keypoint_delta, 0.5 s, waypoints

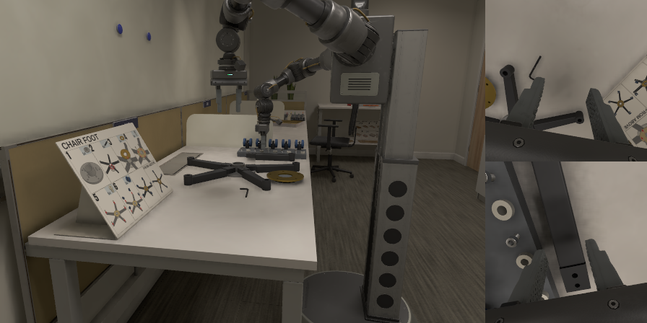R 113 353 1811, 0 100 0, -17 0 -99, 45. L -44 97 1128, 0 100 0, -97 0 -23, 50. Base. Camera 429, 0 24 97, 100 0 0

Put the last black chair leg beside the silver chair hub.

R500555500 L500500500
